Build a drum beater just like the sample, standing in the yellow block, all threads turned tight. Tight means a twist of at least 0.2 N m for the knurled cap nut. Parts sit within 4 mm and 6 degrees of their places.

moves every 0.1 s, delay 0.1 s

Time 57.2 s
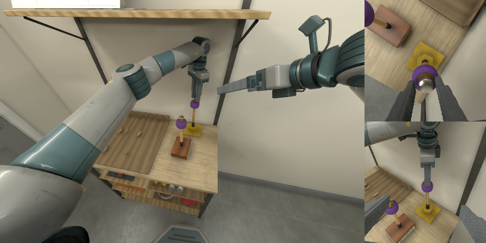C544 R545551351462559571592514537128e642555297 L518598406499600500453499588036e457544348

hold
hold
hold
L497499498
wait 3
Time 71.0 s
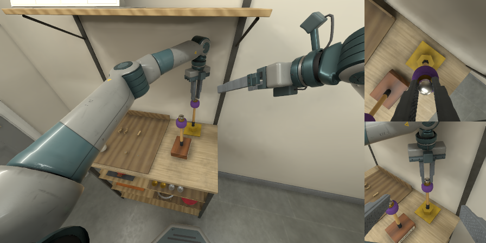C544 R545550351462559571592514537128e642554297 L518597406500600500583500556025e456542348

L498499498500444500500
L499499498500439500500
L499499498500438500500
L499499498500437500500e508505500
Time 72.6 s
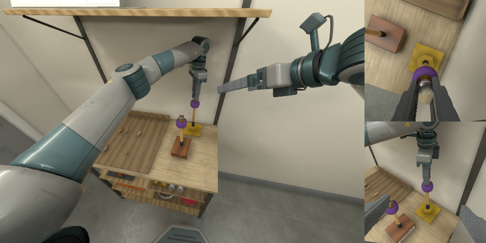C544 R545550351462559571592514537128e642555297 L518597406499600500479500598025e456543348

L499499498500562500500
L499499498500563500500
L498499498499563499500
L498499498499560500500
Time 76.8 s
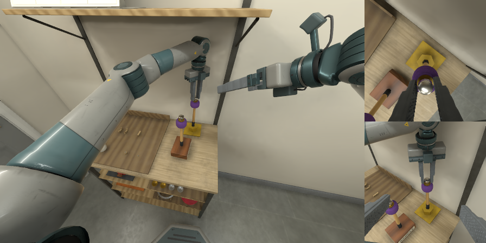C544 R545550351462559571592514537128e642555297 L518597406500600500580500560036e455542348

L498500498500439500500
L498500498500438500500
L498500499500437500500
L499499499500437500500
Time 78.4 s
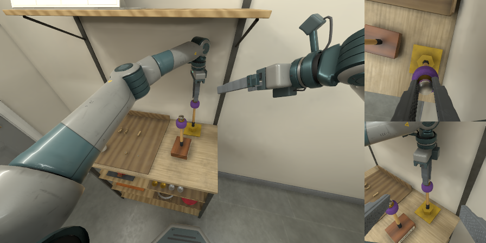C544 R545551351462559571592514537128e642555297 L518598406499600499496501600025e456543348

L499499498500563500500
L499499498500563500500
L498499498499560500500
L498499498499543500500
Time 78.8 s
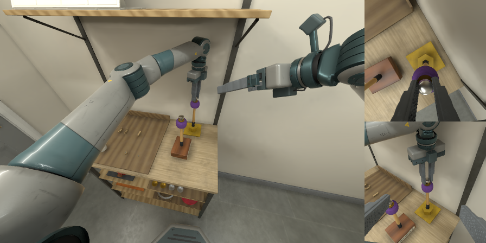C544 R545551351462559571592514537128e642555297 L518598406499600500564500577025e456543348

hold
hold
L498498498500502500500
hold
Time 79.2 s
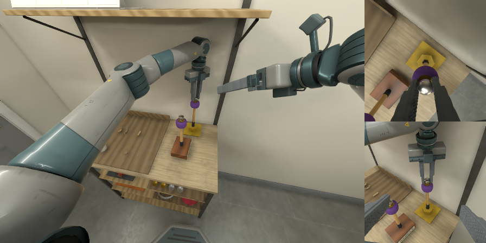C544 R545551351462559571592514537128e642555297 L518598406499600500583501556025e456542348

hold
hold
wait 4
L498498497500480500511
L498498497500459500500
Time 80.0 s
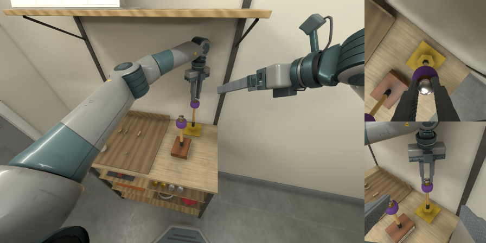C544 R545551350462559571592514537128e642555297 L518598406499600500583500557025e455542348

L499498498500444500500
L499499498500439500500
L499499499500438500500e507505499
L499499498500437500500
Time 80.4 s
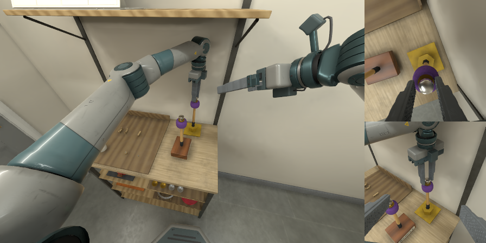C544 R545551351462559571592514537128e642555297 L518597406499600500534500594036e456542348

L499499498500437500500
L498499498501440500500
L498499498500458500500
L498499499500477500500
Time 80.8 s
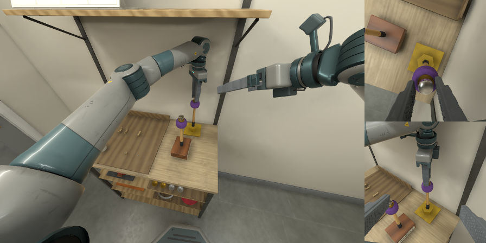C544 R545551351462559571592514537128e642555297 L518597405499600500464500593036e456544348

hold
hold
hold
hold
L498499498500521500464
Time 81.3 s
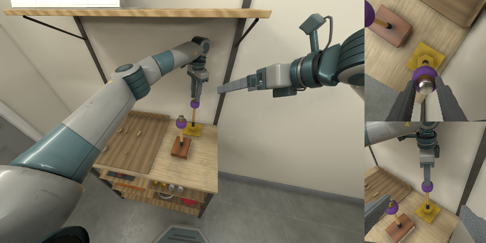C544 R545551351462559571592514537128e642555297 L518597406499600500453500588036e456544348

L498499498500541500500
L499499498500556500500
L499499498500561500500
L499499499500562500500
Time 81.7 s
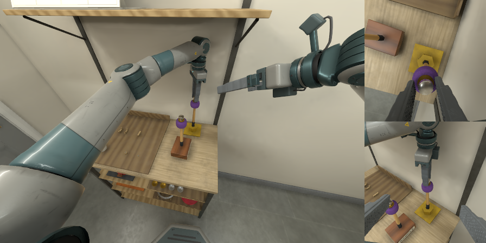C544 R545551351462559571592514537128e642555297 L518597406499600500487500599032e456543348

L499499498500563500500
L498499498499563499500
L498499498499560499500
L498499498499543500500
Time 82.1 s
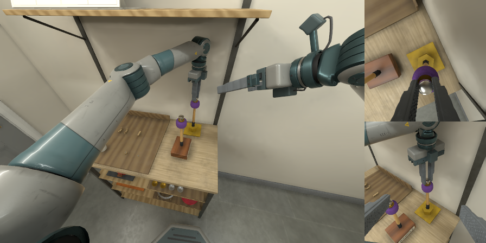C544 R545551351462559571592514537128e642555297 L518597406499600500557500582025e456543348

L499499498500523500500
hold
hold
hold
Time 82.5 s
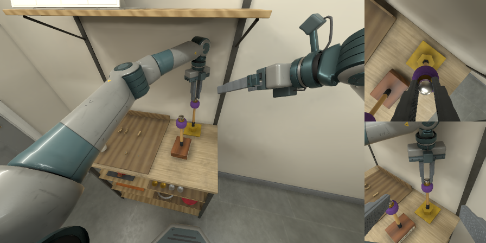C544 R545551351462559571592514537128e642555297 L518597406499600500583500556025e456543348

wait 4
L499500498
hold
hold
L498500498500480500511
L498500499500459500500
L498500499500444500500
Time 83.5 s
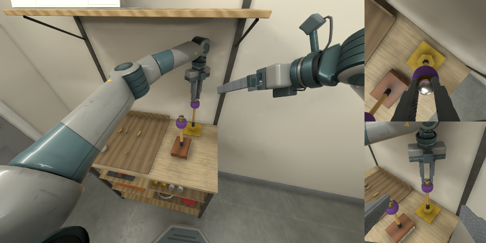C544 R545551351462559571592514537128e642555297 L518597406499600500580501560030e456543348

L498499499500439500500
L499498498500438500500
L499498498501437500500
L499499498501437500500
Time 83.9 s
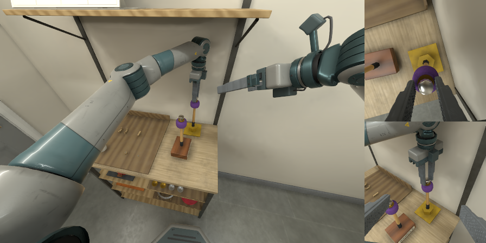C544 R545551351462559571592514537128e642555297 L518598406499600499525501597036e456543348

L498499499501440500500
L498499499500458500500
L498499499500477500500
L499499498
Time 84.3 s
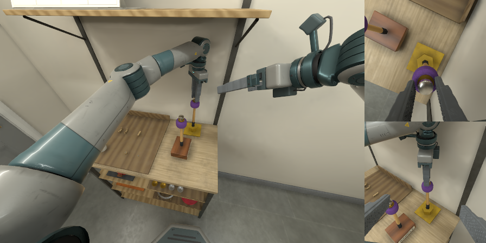C544 R545551351462559571592514537128e642555297 L518598406499600500459500591036e456543348

hold
hold
hold
L498499498500521500464
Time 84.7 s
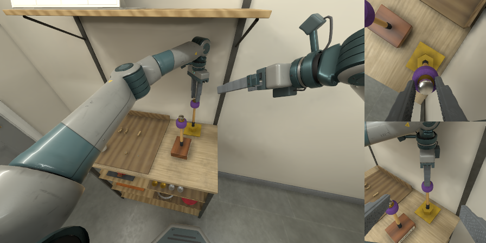C544 R545551351462559571592514537128e642555297 L518598406499600500453500588036e456543348

L498499498500541499500
L498499499500556499500
L499499499499561500500
L499499498499563500500
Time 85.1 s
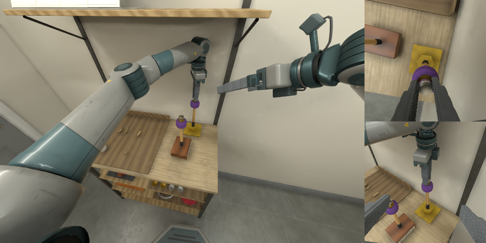C544 R545551351462559571592514537128e642555297 L518598406500600500496500600025e455543348

L499499498500563500500
L498499497499563500500
L498499498499559500500
L498499498499543500500
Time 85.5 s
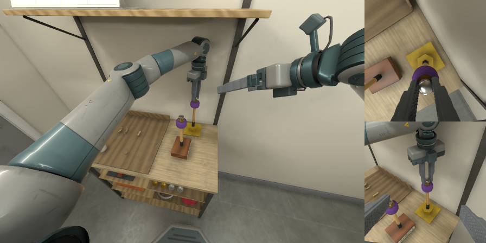C544 R545551351462559571592514537128e642555297 L518598406499600500564500577025e455542348

hold
hold
hold
hold
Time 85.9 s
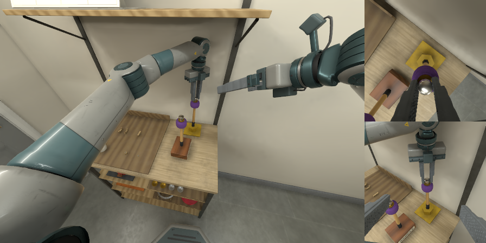C544 R545551351462559571592514537128e642555297 L518598406500600500583500556025e455542348

hold
L498499498500480500511
L499499498500459500500e506504499
L499499498500444500500
L499499498500439500500
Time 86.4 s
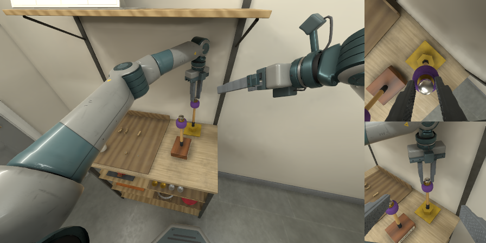C544 R545551351462559571592514537128e642555297 L518598406500600500571500570036e455542348

L499499498500438500500
L499499498500437500500
L498499498500437500500
L498499498500441500500
